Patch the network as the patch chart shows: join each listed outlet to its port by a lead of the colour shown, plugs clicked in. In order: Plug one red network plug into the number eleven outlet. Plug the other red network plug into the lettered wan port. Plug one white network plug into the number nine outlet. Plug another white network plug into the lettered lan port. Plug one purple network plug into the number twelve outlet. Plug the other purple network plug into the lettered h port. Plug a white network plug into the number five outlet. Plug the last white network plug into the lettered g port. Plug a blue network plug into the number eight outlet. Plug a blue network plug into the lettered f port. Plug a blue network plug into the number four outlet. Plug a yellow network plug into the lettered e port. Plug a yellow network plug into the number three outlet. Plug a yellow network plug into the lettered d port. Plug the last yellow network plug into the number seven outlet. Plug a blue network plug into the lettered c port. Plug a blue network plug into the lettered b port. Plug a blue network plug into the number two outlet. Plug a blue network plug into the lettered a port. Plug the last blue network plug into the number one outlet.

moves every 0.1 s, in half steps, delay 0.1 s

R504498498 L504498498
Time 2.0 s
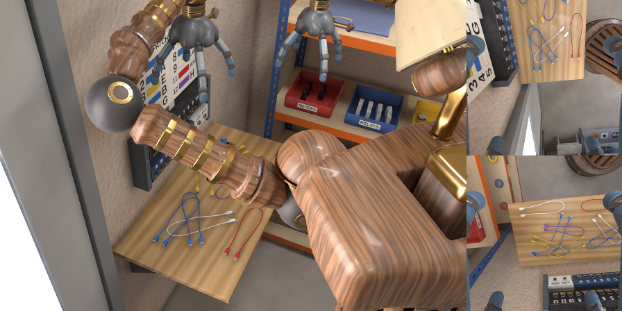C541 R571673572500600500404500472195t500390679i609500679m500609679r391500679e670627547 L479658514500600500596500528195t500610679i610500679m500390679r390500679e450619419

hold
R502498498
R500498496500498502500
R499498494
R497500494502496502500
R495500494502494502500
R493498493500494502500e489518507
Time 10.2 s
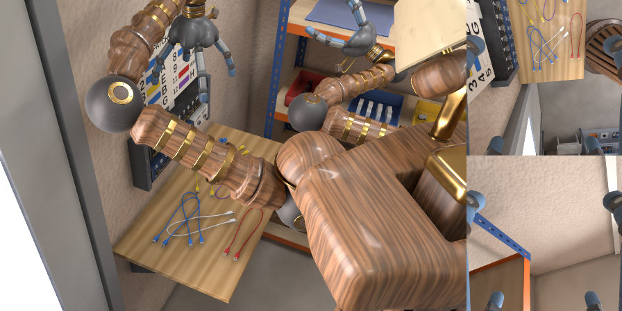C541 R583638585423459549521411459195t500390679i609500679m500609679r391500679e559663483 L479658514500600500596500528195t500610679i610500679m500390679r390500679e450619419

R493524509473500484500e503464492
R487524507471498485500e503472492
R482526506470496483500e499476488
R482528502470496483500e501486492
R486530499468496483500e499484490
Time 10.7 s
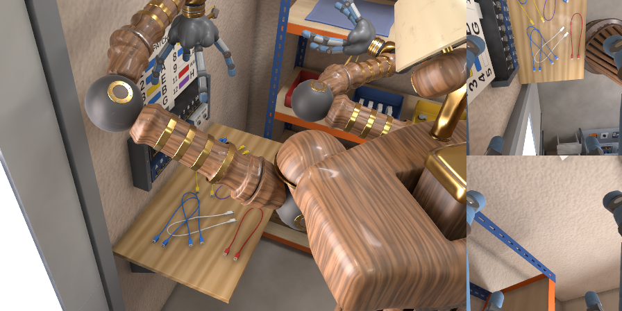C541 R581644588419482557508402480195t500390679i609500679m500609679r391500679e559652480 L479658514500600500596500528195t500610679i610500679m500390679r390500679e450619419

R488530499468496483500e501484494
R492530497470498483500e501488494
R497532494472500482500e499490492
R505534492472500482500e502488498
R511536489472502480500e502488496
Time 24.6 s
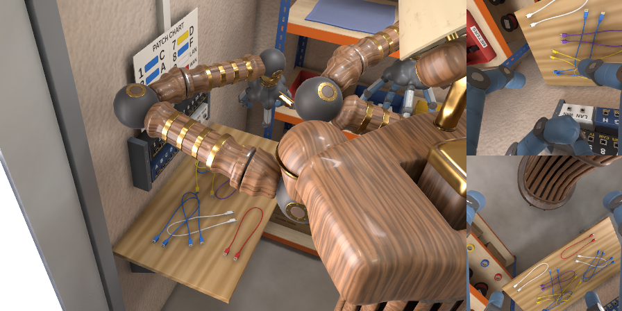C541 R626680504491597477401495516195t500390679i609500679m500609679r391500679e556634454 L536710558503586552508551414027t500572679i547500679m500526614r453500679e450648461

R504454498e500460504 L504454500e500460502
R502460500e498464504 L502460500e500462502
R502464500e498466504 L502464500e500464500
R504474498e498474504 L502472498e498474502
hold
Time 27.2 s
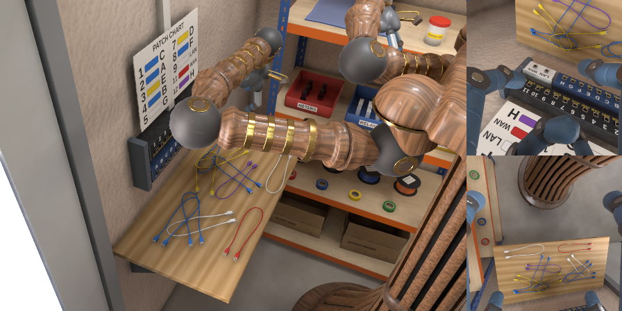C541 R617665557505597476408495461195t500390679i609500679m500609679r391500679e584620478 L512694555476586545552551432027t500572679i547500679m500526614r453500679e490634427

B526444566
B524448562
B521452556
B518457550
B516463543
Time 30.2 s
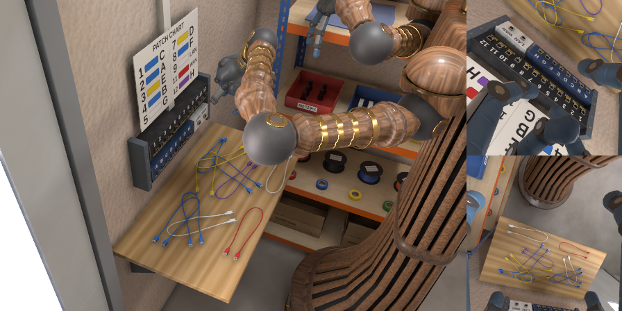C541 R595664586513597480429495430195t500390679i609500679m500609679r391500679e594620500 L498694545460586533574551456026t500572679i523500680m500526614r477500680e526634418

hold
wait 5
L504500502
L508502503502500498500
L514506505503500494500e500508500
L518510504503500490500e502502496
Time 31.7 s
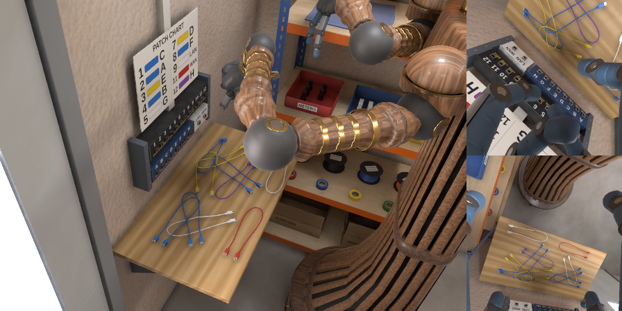C541 R595664586513597479429495430195t500390679i609500679m500609679r391500679e594620500 L507700547475588539583541461026t500572679i520500679m500526614r480500679e527636416

L549518514515494471500e507518483
L554514515517494466500e507520485
L556510517519490462500e508520481
L556506519521488460500e510522479
L554500521520486458500e509522483
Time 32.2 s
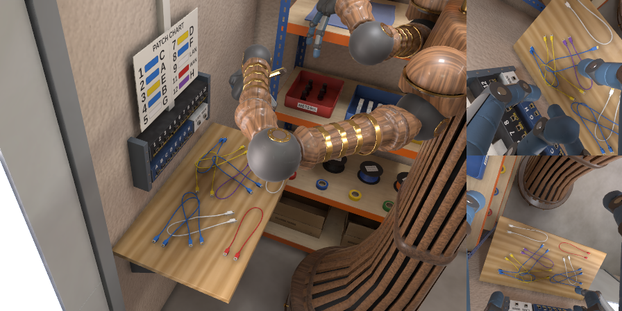C541 R595664586513597479429495430195t500390679i609500679m500609679r391500679e594620500 L521704551499585552595518474026t500572679i520500679m500526614r480500679e528639412

L550492524522484454500e510524477
L546486526524480452500e512528475
L541478527526476450500e514534473
L530472525525474448500e514532475
Re498502500 L518466524525470446500e516534475
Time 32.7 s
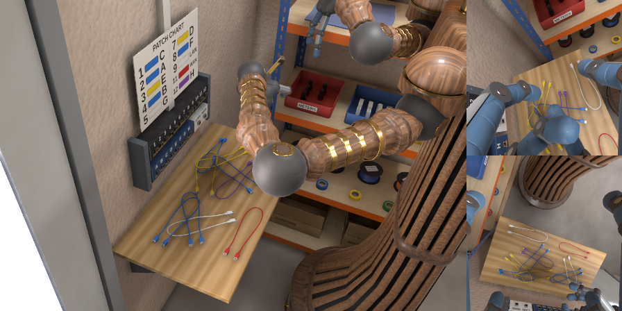C541 R594664586513597479429495430195t500390679i609500679m500609679r391500679e594620500 L534700559521566572597477493026t500572679i520500679m500526614r480500679e531644406

L506466524525466446500e516540475
Re500502500 L490462521525464444500e518538472
Re500504500 L475464516525462444500e520540474
L459468510523458442500e520542474
L446474501523454442500e524542472
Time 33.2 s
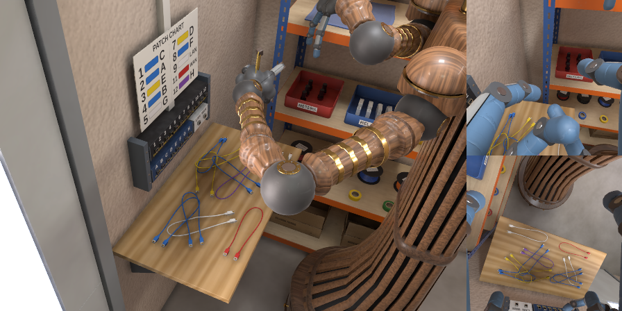C541 R595665586513597479429495430195t500390679i609500679m500609679r391500679e594620500 L532691564521538590574434511026t500572679i520500679m500526614r480500679e536650400

L433486494521452442500e524542472
L424498485519450442500e524540474
L415512475515448440500
L412526464513448441500
L414542453511446443500
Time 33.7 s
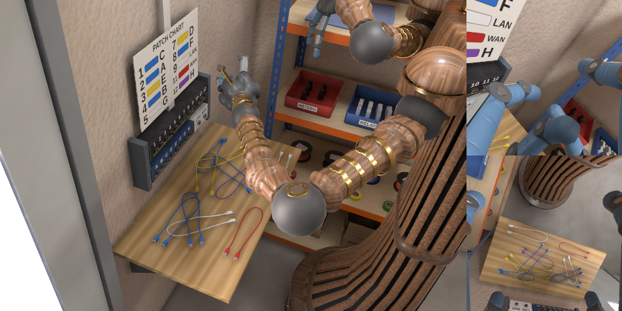C541 R595664586513597479429495430195t500390679i609500679m500609679r391500679e594620500 L508689560488516598511402517026t500572679i520500679m500526614r480500679e542658393

L417558443509446443500e526534478
L424572434505446443500e526536480
L435586427501446444500e524528480
L449596422499448444500e521520484
L463606417497450446500e521518484
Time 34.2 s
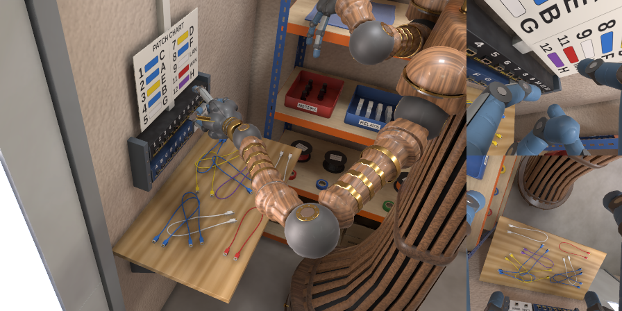C541 R595664586513597479429495430195t500390679i609500679m500609679r391500679e594620500 L485709541452528583451413501026t500572679i520500679m500526614r480500679e549666387

L476612412495450446500e521520486
L492616410495450444500e519522490
L504618407493450444500e519520488
L516620404491450447500e517520490
L528622403489450447500e515518491
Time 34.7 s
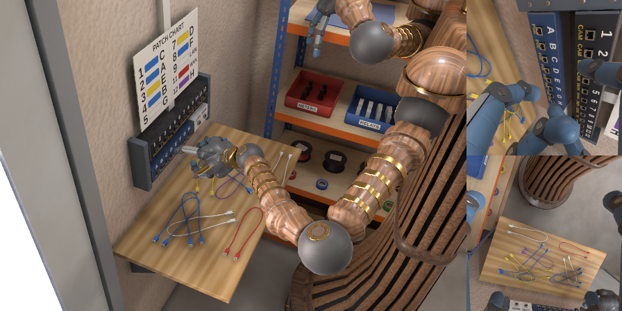C541 R595664586513597479429495430195t500390679i609500679m500609679r391500679e594619500 L481743515442559556420448471026t500572679i520500679m500526614r480500679e556674382

L540618406489452447500e514518495
L550610409489452449500
L557602413490452453500
L565592420488456455500
L568578428488460459500
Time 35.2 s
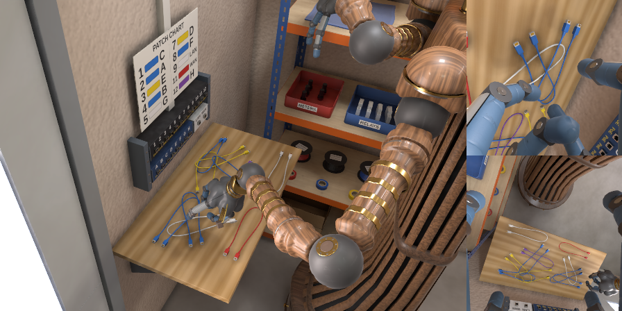C541 R595664586513597479429495430195t500390679i609500679m500609679r391500679e594619500 L494775488459587527425484436026t500572679i520500679m500526614r480500679e563681379

L567566438489464463500e508518501
L567556446487468465500e506520501
L564546454487472469500
L557536461490476473500
L550528470492482477500
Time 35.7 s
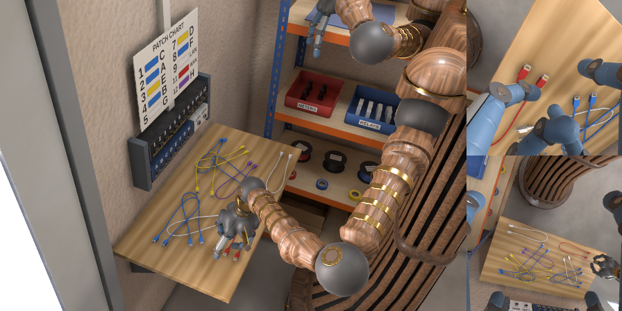C541 R595664586513597480429495430195t500390679i609500679m500609679r391500679e594620500 L513793472485598508446499416026t500572679i520500679m500526614r480500679e567686378

L542522476492486483500
L535514483493488487500
L525508488495492490500
L513504493497496494500
L506500497498498496500
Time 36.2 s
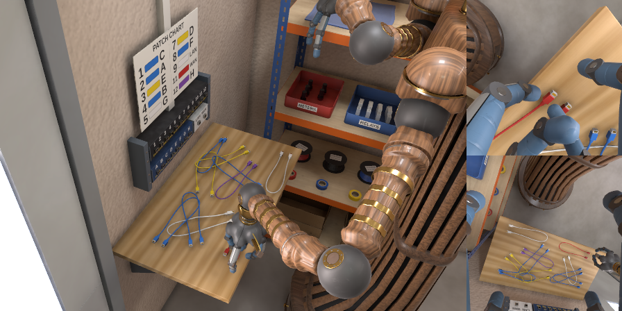C541 R595664586513597479429495430195t500390679i609500679m500609679r391500679e594620500 L523798466498600502456501410026t500572679i520500679m500526614r480500679e568688378

hold
L502498502
hold
Lt500495500
Lt500482502
Lt500492506
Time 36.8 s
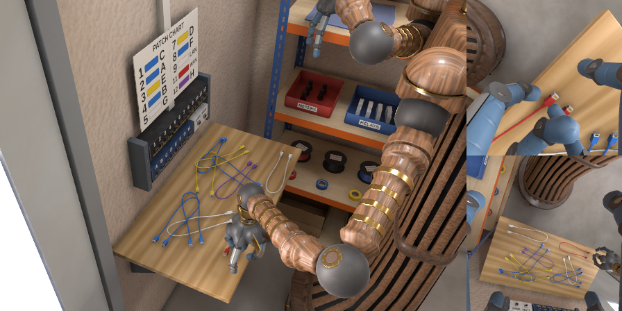C541 R595664586513597480429495430195t500390679i609500679m500609679r391500679e594620500 L523798465499600501456501410026t500571679i520500679m500526614r480500679e568688379

Lt500487503
Lt500478498
Lt500473495
Lt500475494
Lt500478494
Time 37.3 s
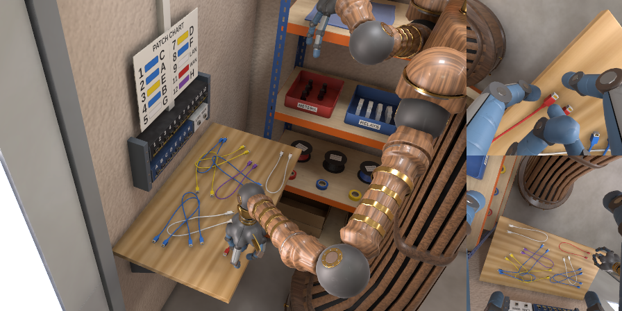C541 R595664586513597480429495430195t500390679i609500679m500609679r391500679e594620500 L523798465499600501456501410001t500546682i520500679m500526614r480500679e568688379

Lt500479493
Lt500480493
Lt500481491
Lt500481490
Lt500482489
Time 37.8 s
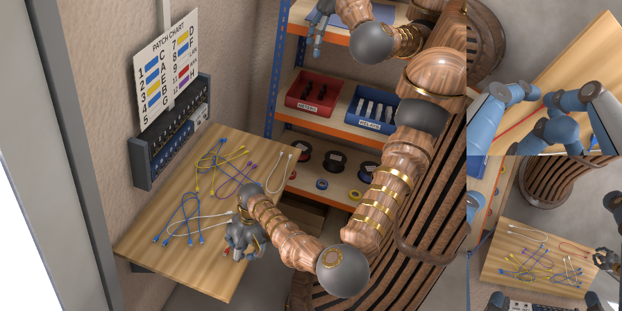C541 R595664586513597480429495430195t500390679i609500679m500609679r391500679e594620500 L523798465499600501456501410000t500508670i520500679m500526614r480500679e568688379

Lt500483489
Lt500483485
Lt500483484
hold
L500498500
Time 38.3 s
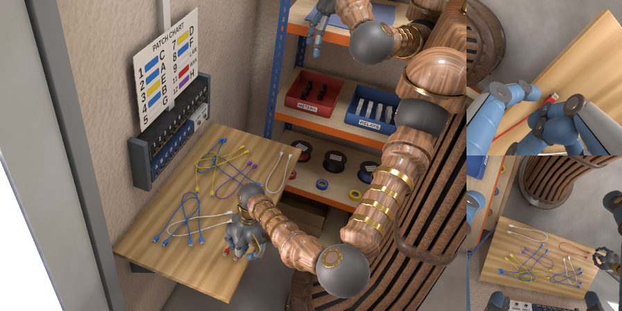C541 R595664586513597480429495430195t500390679i609500679m500609679r391500679e594620500 L523798465499600501456501410000t500485654i520500679m500525613r480500679e568688379

Lt500492491
L502498502t500493490
hold
L502500504t500493490
L497504508t500493490
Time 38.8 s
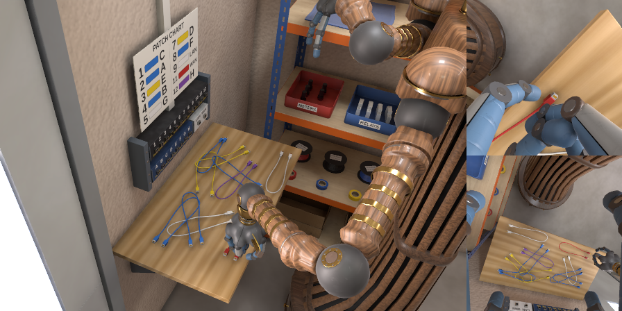C541 R595664586513597480429495430195t500390679i609500679m500609679r391500679e594620500 L523798465499600501456501410000t500481650i520500679m500523612r480500679e567688379

L493510515498498502500t500493491
L490518521t500493492
L488524525496498500500
L488526523t500493493
L491524517t500493493
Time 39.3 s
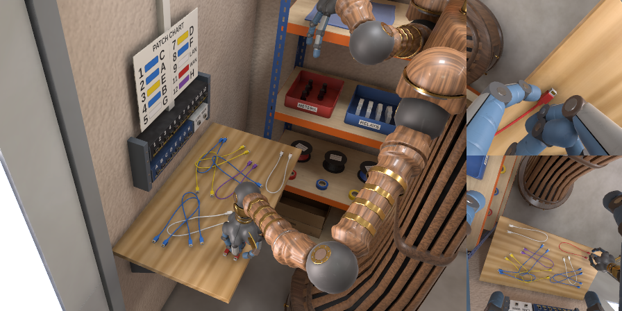C541 R595664586513597480429495430195t500390679i609500679m500609679r391500679e594620500 L520803470499600499458499409000t500481650i520500679m500524612r480500679e563692383

L497518510498500502500
L501510506t500492489
L502504502t500493490
Lt500493490
Lt500493491
